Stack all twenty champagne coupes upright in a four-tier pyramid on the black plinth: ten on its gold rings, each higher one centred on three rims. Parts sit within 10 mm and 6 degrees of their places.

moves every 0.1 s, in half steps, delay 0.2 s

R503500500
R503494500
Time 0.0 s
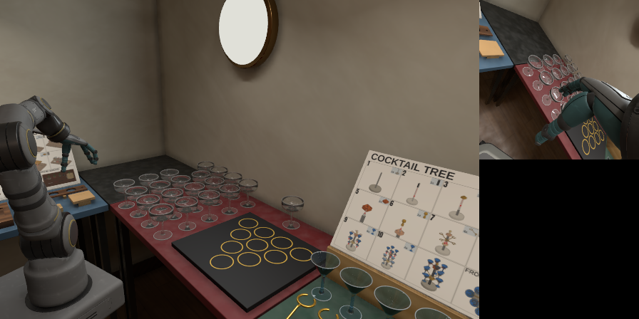C518 R375584492500600500554500584080t513490603i518589604m503590605e392542396

R503482500e500482500
R501462501e500464500
R501446501e500448500
R501436501e499446501
R503438500e500446500
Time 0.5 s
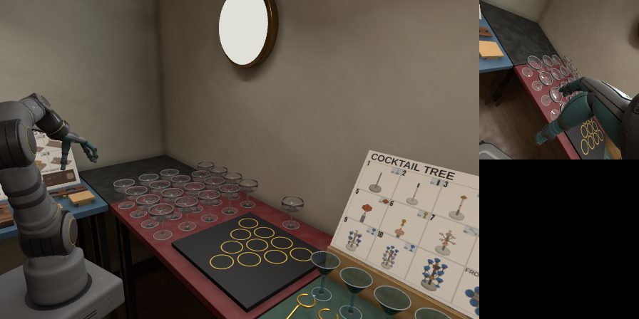C518 R375581492500600500554500584080t513490603i518589604m503590605e392539396

R503442500e500446500
R503448500e500446500
R503460503e500446500
R503476503
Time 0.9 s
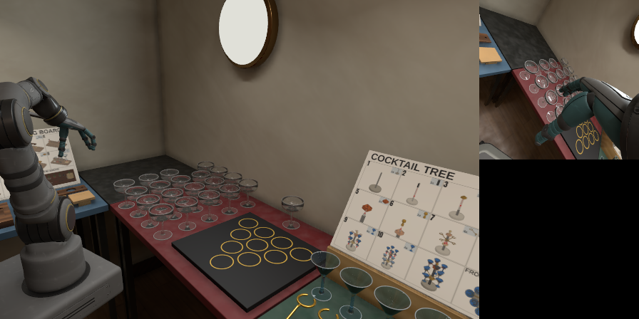C518 R375571492500600500554500584080t513490603i518589604m503590605e392530396

hold
hold
hold
hold
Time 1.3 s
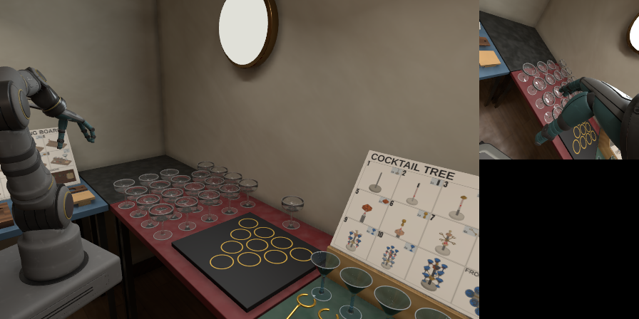C518 R375566492500600500554500584080t513490603i518589604m503590605e392523396

hold
Rt500499500i500502500
Rt500494498i500507497m500504498
R503500500t499487493i500513492m500511493
Rt500483489i500519487m500517489
Rt499484488m500517488
Rt499490491i500511491
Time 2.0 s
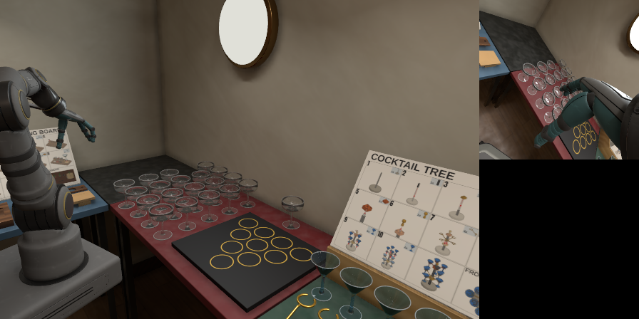C518 R375566492500600500554500584080t512485601i518594602m503593603e392523396

Ri500505495m500506495
hold
Rt502499499
B501499496
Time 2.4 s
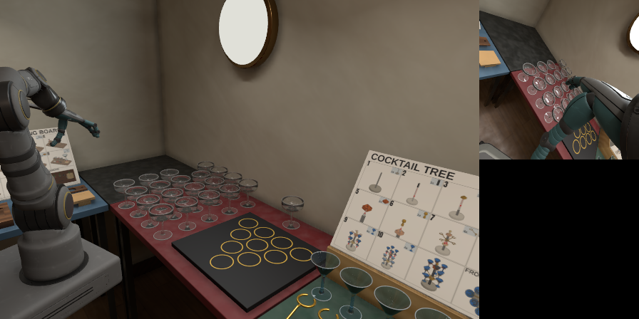C518 R375566492500600500554500584080t511470590i518610591m503610592e392523396

B505494483
B510488465
B515483448
B517480438
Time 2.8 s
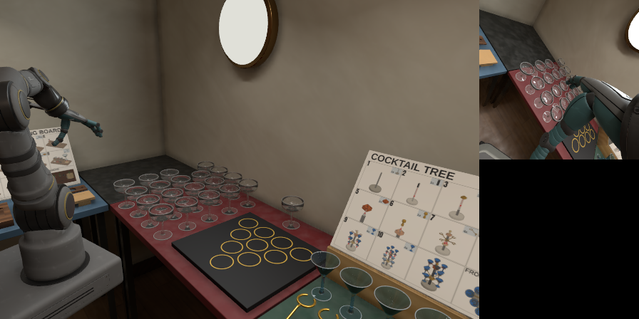C518 R381566493500600500558500581080t513469589i518610590m503611591e395523396

B518478434
B517479437
B515482446
B511487461
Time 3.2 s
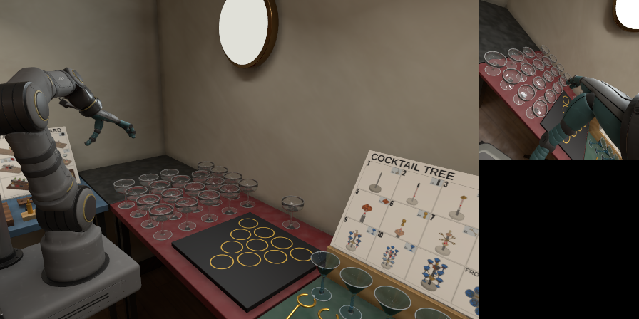C518 R409566492500600500572500570080t513469589i518610590m503611591e403523394

B505493480
hold
hold
hold
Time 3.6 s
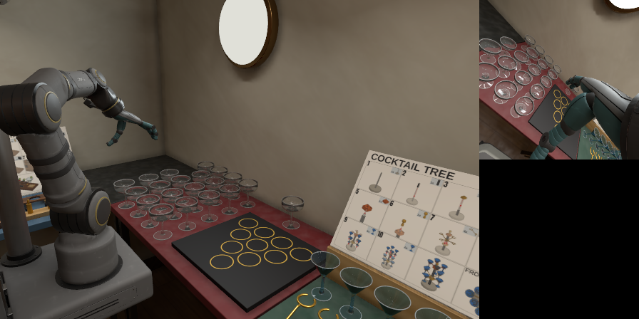C518 R420566490500600500577500564080t513469589i518610590m503611591e407523393

hold
hold
hold
R501522519t500504504i500494505m500496504
R500548537500498500500t500509508i500489509m500490508
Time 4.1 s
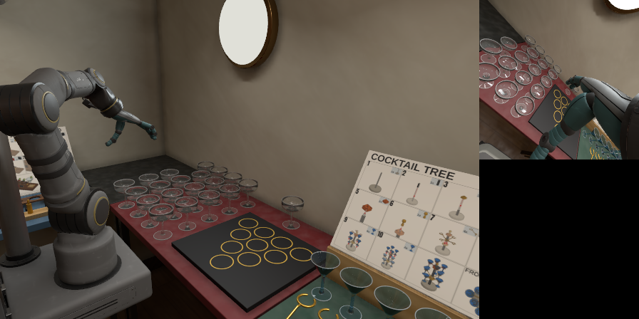C518 R419566490500600500577500564080t513469589i518610590m503611591e407523393

R498578559500488500500t500511509i500487510m500488509
R500594569502476501500t500509507i500493505m500488508
R498602572502464501500t500506504i500493504m500494504
R498606572502458501500t500504502m500496502
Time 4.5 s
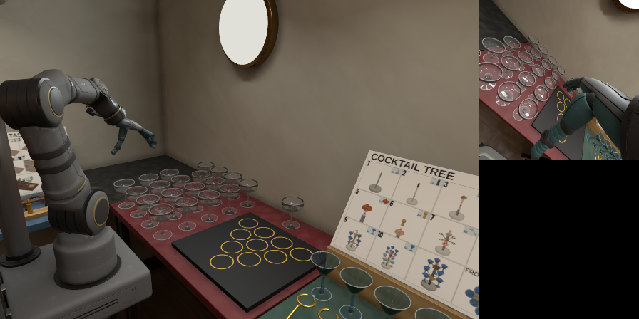C518 R418576499500600500573500569080t513478598i518599599m503599600e407521401

R498606572502454501500t500502501i500495502m500499500
R498608572502454501500t500505501i500491503m500494502
R497608570502454501500t500498498i500500499m500500501
R497608570502454501500t500502500i500501500m501500500
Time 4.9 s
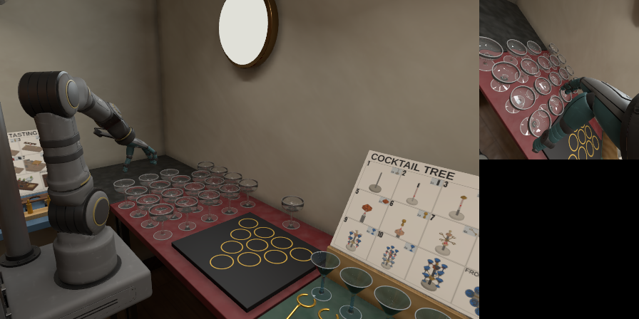C518 R418592510500600499556500583080t513482600i518594601m503596601e409519411

R499606566502460501500t500499499i500505498m500502499
R498602564502468501500t502500500
R499586550502480501500t502500500
R499566538t501500500
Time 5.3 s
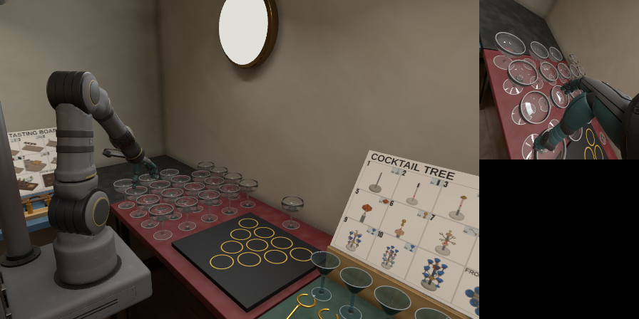C518 R417611521500600499533501594080t513484600i518594601m504595602e412520428

R500538521t498500500
hold
hold
hold
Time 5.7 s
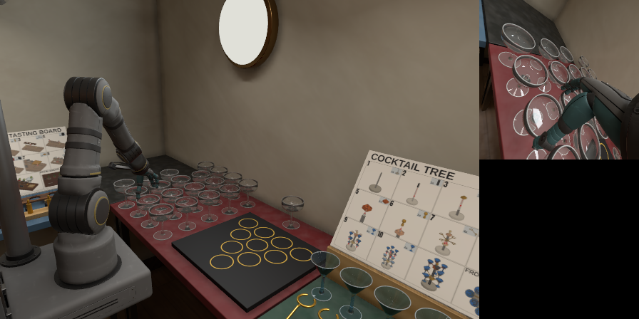C518 R416622528500600500527501596080t514484600i518595601m503595602e413524442

hold
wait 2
R504496500
hold
hold
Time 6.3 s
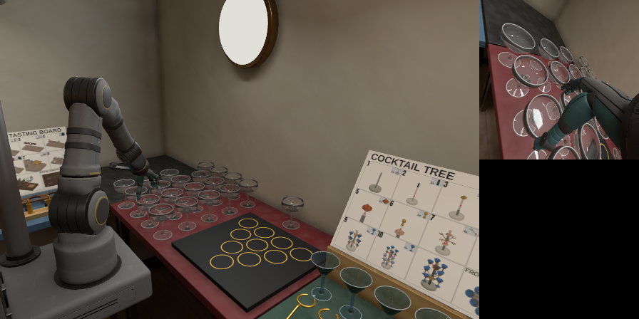C518 R416622528500600500527500596080t513484600i518595601m503595602e412524442

hold
R503500499
hold
R503502499
R501520498
R502540497t500502501i500498501m500498501
R502552497i500499500m500499500
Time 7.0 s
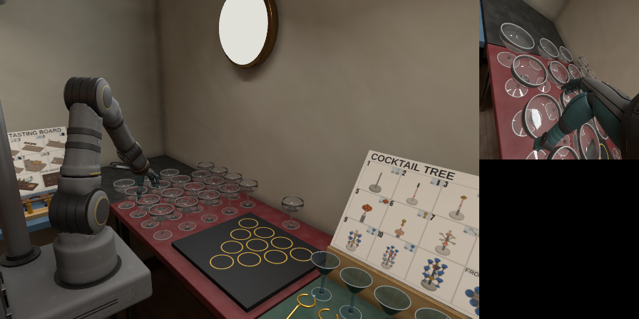C518 R417622528500600500527500596080t513484600i518595601m503595602e412524443

R501546498t500510503i500494502m500497501e448518530
R501528498t500503502i500497502m500497502e459512520
R501508498t500506503i500493504m500491503
Rt500506502i500493503m500490502
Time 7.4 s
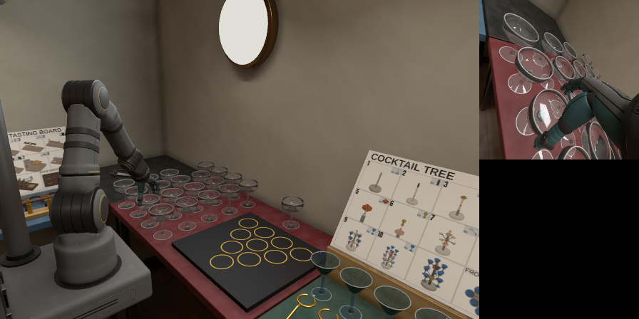C518 R417630528500600500527500596080t513486601i518593601m503594602e408526447

Rt500508502i500490502m500490501
Rt500495498i500493501
Rt500502501i500494502
Rt501517503i499488503m500494501
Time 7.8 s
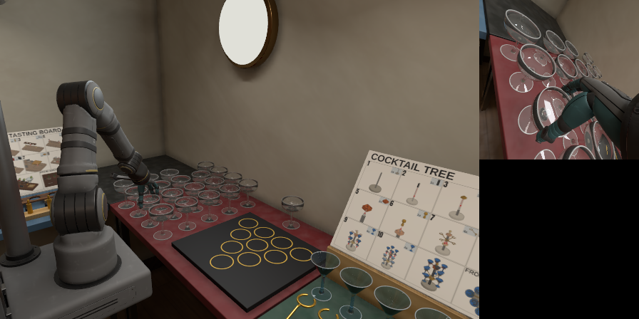C518 R417631527500600500527500596079t513493603i518585605m503584605e405527448

Rt501534502i499481502m500490500
R503492499t501536501i499479501m500490500
R503480499t501536502i499475500m500484499
R502454501t501534502i499476499
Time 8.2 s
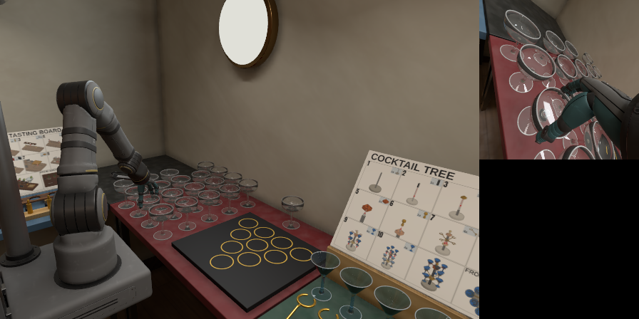C518 R416630527500600500527500596076t513493604i518582606m503582605e406527448

R503432499t501532503i499479500m501485499
R505402499500504500500t500532503i500482500m501487499
R509382496500510500500t500531503i500483500
R517372491500514500500t500531503i499483500m501488499
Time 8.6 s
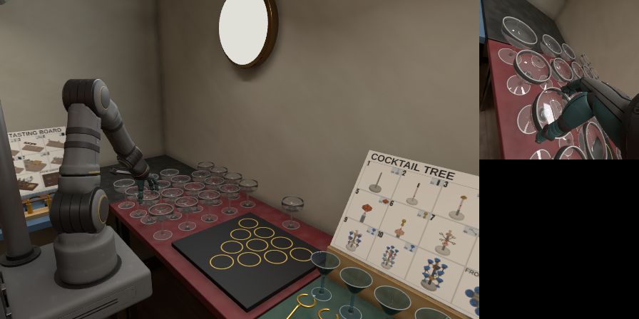C518 R417623528500600500528500596076t513491604i518580605m503581605e413523441

R529378486500518500500t501539502i499479500m501486499
R549400479499518502500t501540501i499477500m501485499
R570426473499518502500
R596456465500520500500
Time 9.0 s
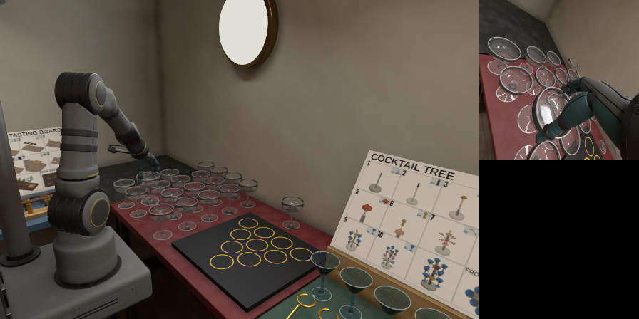C518 R420602526500600501536499593077t513492604i518581605m503581605e412520429

R616476458500522500500m500484499
R626490452498522499500
R632494451500522500500
R633498449500522500500
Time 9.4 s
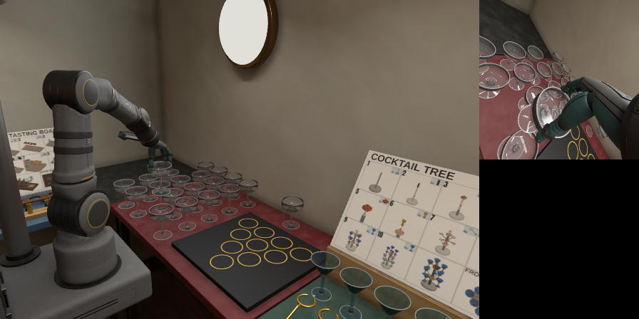C518 R433594521500600500545500589076t513492604i519581605m504582605e412519424

R633500449500522500500
R633504449498522499500
R632508451498524499500
R630516450500524500500
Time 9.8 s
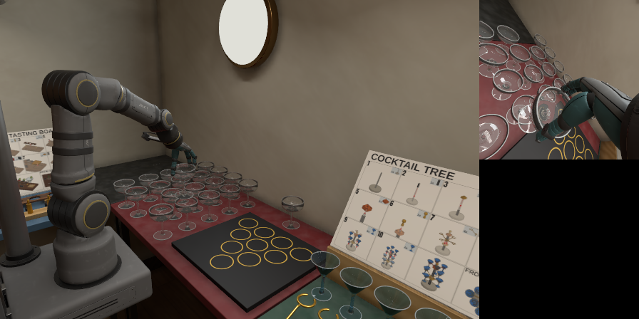C518 R458594512499600500558500582076t513492604i519581605m503581605e414519423

R629522452501524498500
R627528451501522498500
R629530452499522497500
R627532451500522500500
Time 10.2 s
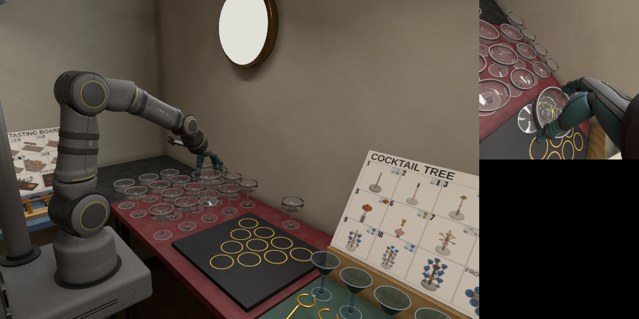C518 R478597504499600500567500574076t513492604i519581605m503581605e418520426

R627532451500522500500
R627532451500522500500
R626532452501524498500
R626532452501524498500
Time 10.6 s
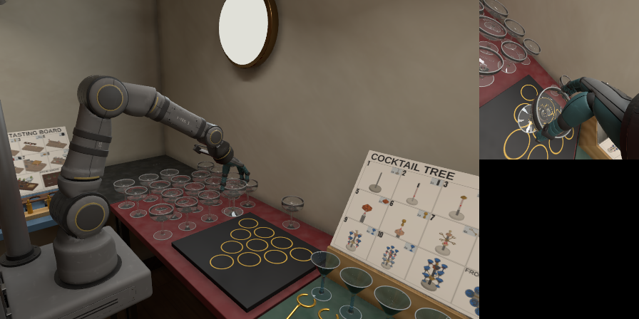C518 R500602496499600500576501564076t513492604i519581605m503581605e427522432

R626532452501522498500i498476500m501484499
R626532452500522500500
R626534452498522499500
R624534453500522500500
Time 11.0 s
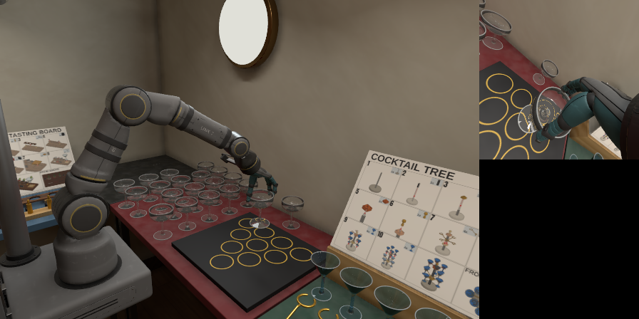C518 R522608488499600500585500553076t513492604i519581605m503582605e439528436

R621534454501522498500
R601532461501516498500
R577532470
R546534485501504498500
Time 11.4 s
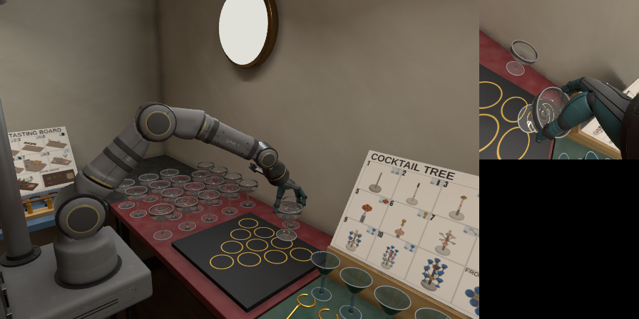C518 R546615479499600500591501541076t513492604i518581605m503582605e456542440

R522536494
R507526500
hold
R500502500
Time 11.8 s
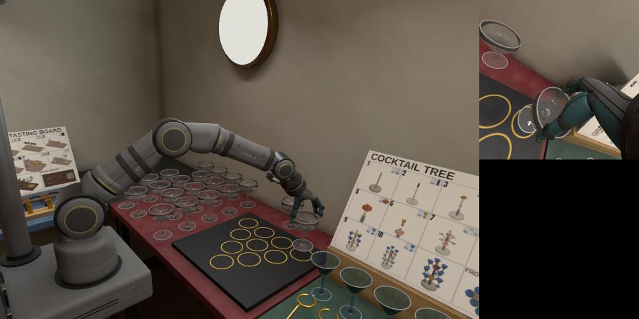C518 R553620476499600500592501538076t513492604i518581605m503582605e460547439

hold
hold
hold
hold
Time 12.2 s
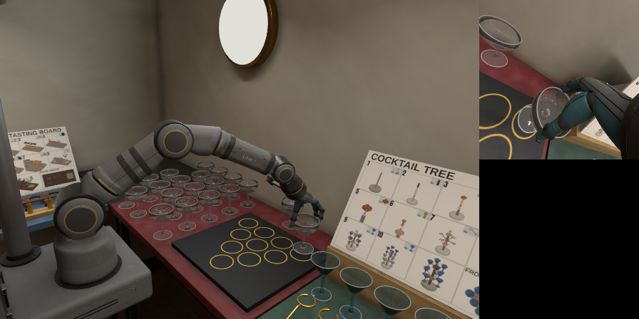C518 R554622476500600500593500538076t513492604i518581605m503582605e461548440

R498498499
Rt501538502
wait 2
R499510497496500500500
R499518495495500501500
R498524496495500501500
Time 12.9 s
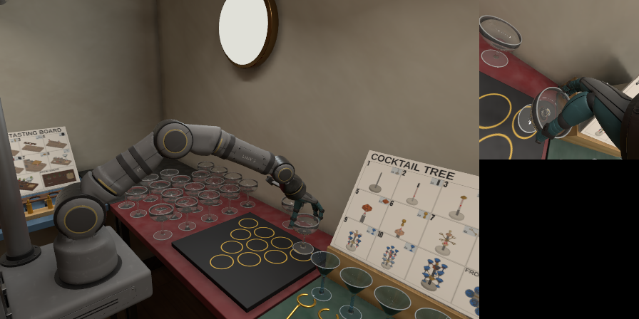C518 R553622476500600500593500538077t513492604i518581605m503581605e461548440

R499522497t500529503i498482500m501488499
R498516499t500509502i499494501m501496500
Rt500499500i500501500m500501500
R500502500t500499500i500501500m500501500
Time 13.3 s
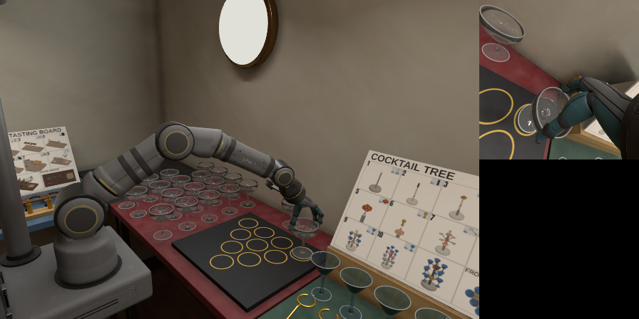C518 R553626475499600498593502538077t513492604i518581605m503582605e461549441

Rt500499499i500502500m500502500
Rt500499499i500502500m500502500
Rt500495497i500504500m500507500
Rt500493496i500510496m500509498
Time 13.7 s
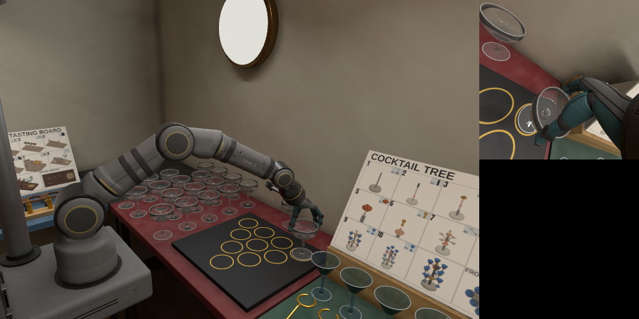C518 R553626475499600498592502538080t513489603i518584605m503584605e461550441

Rt500496498i500509497
Rt499500500i500505498
R501494498t500502502
R501470498503500499500t500502501i499498500
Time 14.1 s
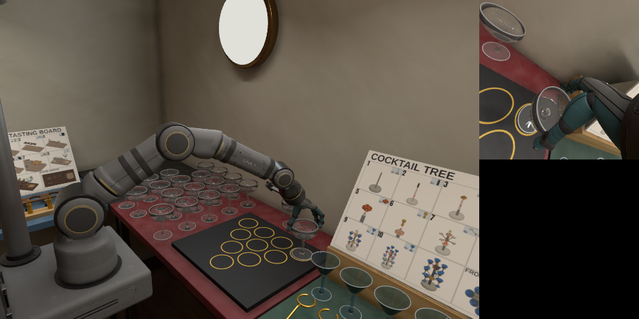C518 R553627475499600497592502538080t513484600i518594602m503593603e461550441

R498444499505500499500
R486432504505496499500
R470438513503492499500t500497499i500503499m500503499
R444454526500484500500
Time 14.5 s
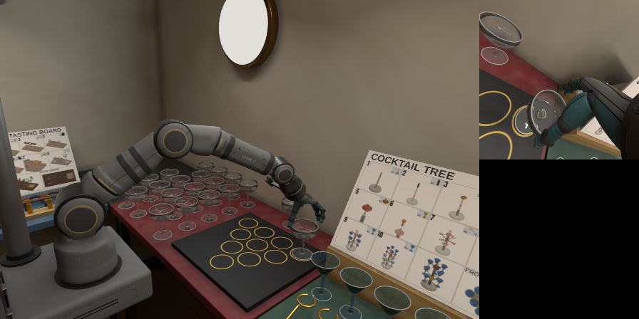C518 R553619475500600500592500538080t513486601i518592602m503593603e460546439

R420468539500476500500
R398484550500472500500t500499499
R386492555500468500500
R382500557499466502500
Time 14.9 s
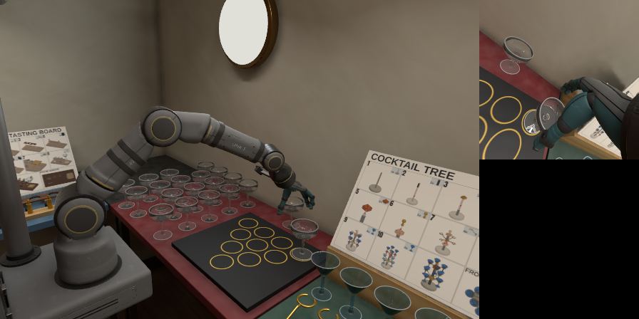C518 R543613480500600500588500547080t513484601i518595601m503596602e454540438

R382502557499466502500
R382504557499466502500
R381504559499466502500
R382506557501466503500
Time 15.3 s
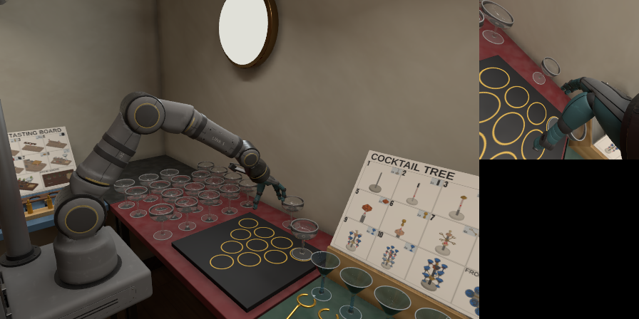C518 R523613490501600500577500563080t513484600i518595601m503596602e445531435

R382506557501468503500
R382506557501468503500
R382504557500466500500
R382506557500466500500
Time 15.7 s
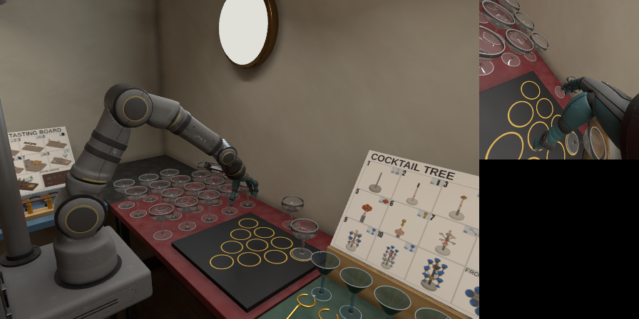C518 R500614501500600500562500579080t513484600i518595601m503596602e437526433

R383506555500466500500
R382506557499468502500
R382506557499468502500
R384506558499468502500
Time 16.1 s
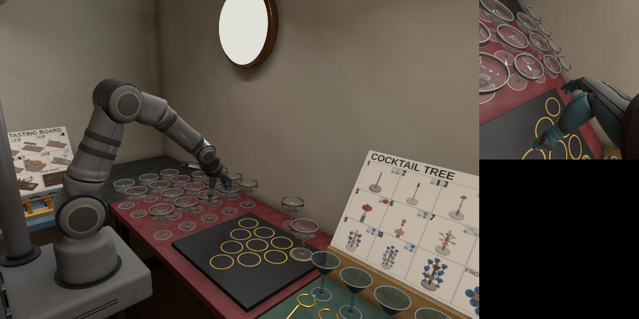C518 R482615510501600500547500588080t513484600i518595601m503596602e433525433

R385506556502468501500
R401510549502476501500
R420514539502484501500
R449526524
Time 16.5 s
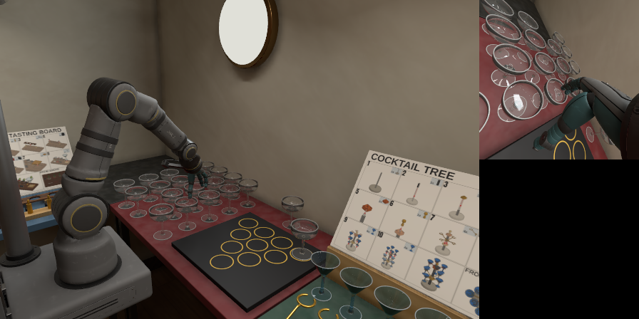C518 R461616520500600500529500596080t513484600i518595601m503596602e429524436

R475534511
R494528503
hold
hold
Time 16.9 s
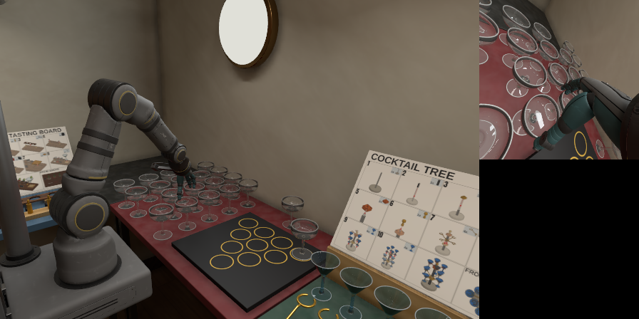C518 R453621524500600500525500597080t513484600i518595601m503596602e428525439

R501500498
hold
R501504498
R503520499
R501540498t500502501i500497501m500497501
R501550498i500496502m500498501
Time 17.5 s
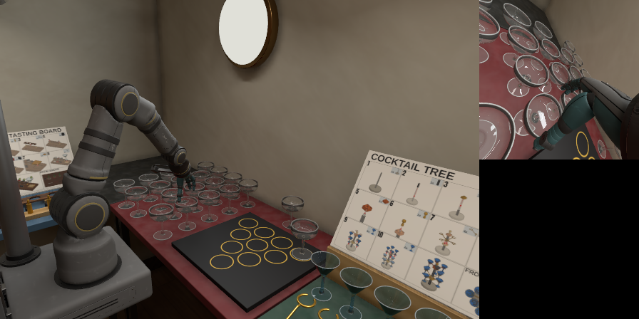C518 R453622524500600500524500597080t513484600i518595601m503596602e429526440

R501546498t500508503i500493503m500496501
R503528499t500503502i500495502m500496502
Rt500507503i500492502m500491502
Rt500508503i500491502m500489502
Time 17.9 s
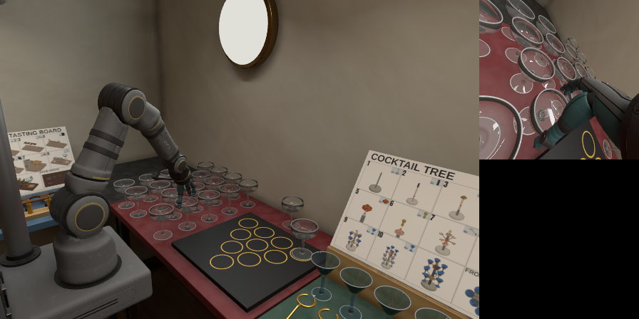C518 R453630524500600500524500597080t513487602i518590603m503593603e433529444

Rt500510502m500490501
R500498500t500507502i500492502m500498501
Rt500520503i500483503m500496501
Rt501533502i499475502m500491501
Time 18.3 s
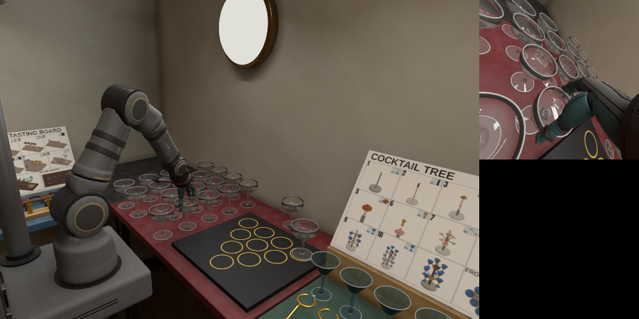C518 R453631524500600500524500597080t513491604i518584605m503583605e433529444

R501498498t501534501i499475501m500490500
R501490498t502538502i499472499m501487499
R503480499t502537501
R503460499m501487499
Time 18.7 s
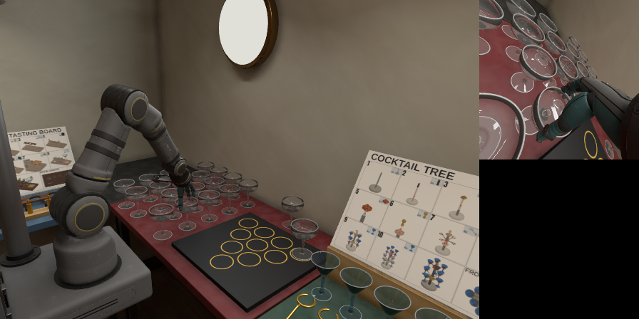C518 R453631524500600500525500597077t512493604i518582605m503583606e433529444

R507444495t502537501i499476499m500488499
R520436486t502535502m500489499
R536438472500502500500t502533502i498477499
R560452456499506502500t501532502i498477500
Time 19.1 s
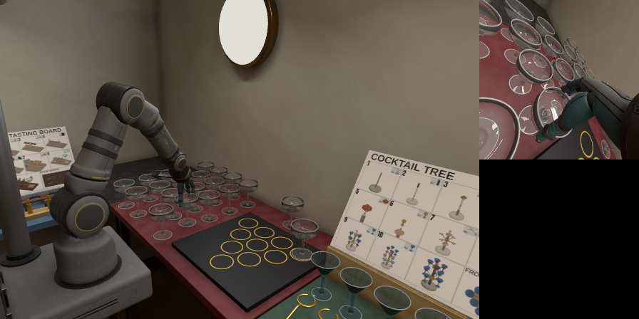C518 R453625524500600500524500597076t513493604i519581605m503582606e431527441

R580468440499510502500t501530503i498478501m501490500
R596482428499512502500t501529503i499479501m501491500
R606488423500512500500t501528503i499480501
R610494420500512500500t501533502i499477500m501490500
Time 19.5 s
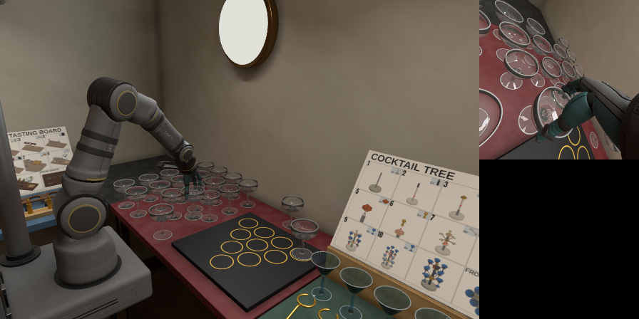C518 R463616516500600500528500596077t513492604i518582605m503582605e431524432

R610496420500514500500t502537502i499474500m501488500e521504471
R610496420500514500500t502538501i499473499
R608496419498514499500
R609498417498514499500m501487499
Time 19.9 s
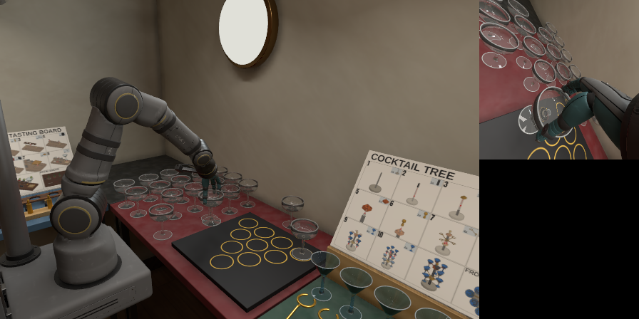C518 R482615502499600500535500593077t513493604i518582605m503582605e435524426

R609500417498514499500
R611500418500514500500t502536502
R610502420500512500500t501534502i498475500m500488500
R607506421500512500500t501532502i498476500
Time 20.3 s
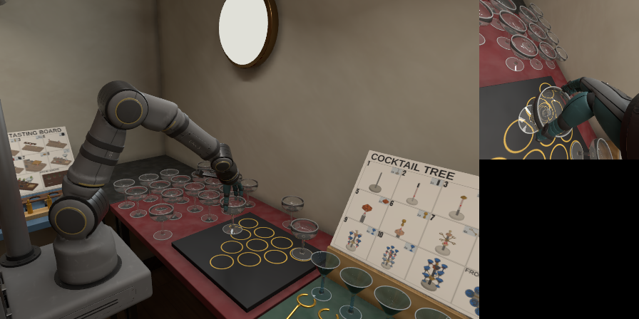C518 R501615488500600500543500590076t513493604i519582605m503582605e441527422

R603510425501512498500
R591516437501510498500t502536502i498474500m501488500
R577522454t502537502
R555528476498504499500i499473500m501487500
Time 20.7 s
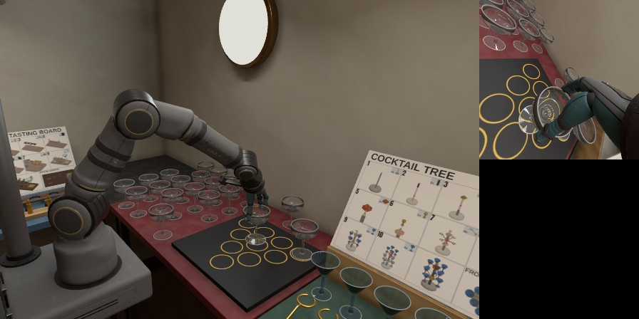C518 R517616477499600500549500587077t513492604i518582605m503582605e448530419

R539532492
R522524501
hold
hold
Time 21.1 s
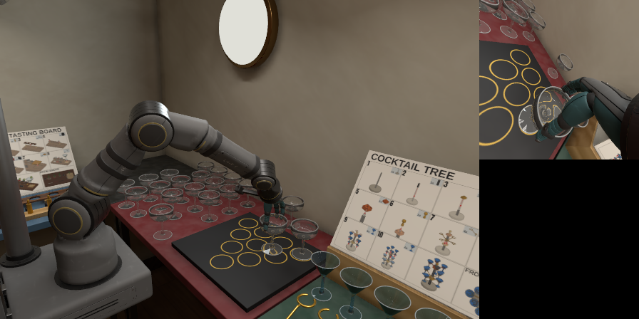C518 R529621471500600500551501586077t513493604i518582605m503582606e456537418

hold
R504508500
R511518501
R512524502
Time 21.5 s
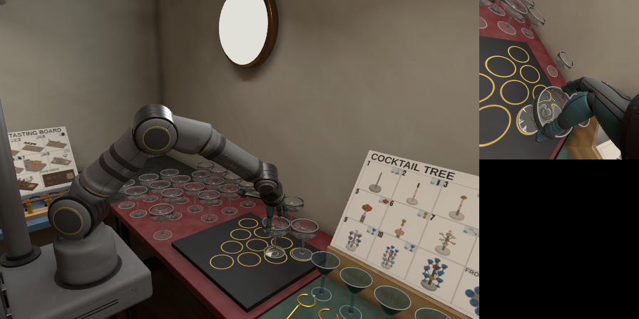C518 R529622471500600500551500586077t513493604i518582605m503582606e457537418

R511522501t500527503i499479501m501490500
R504516500t500509502i499493501m500497500
Rt500499500i500501500m500501500
Rt500499499i500501500m500501500
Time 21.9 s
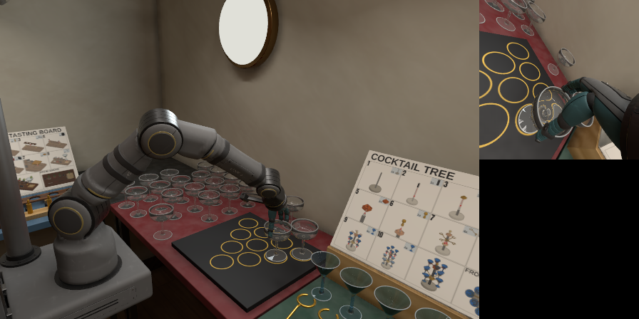C518 R531627471500600499551500586078t513492604i518582605m503583606e459540418

Rt500499499i500502500m500502500
Rt500499499i500502500m500502500
Rt500496498i500503500m500508499
Rt499493496i500509497m500508498
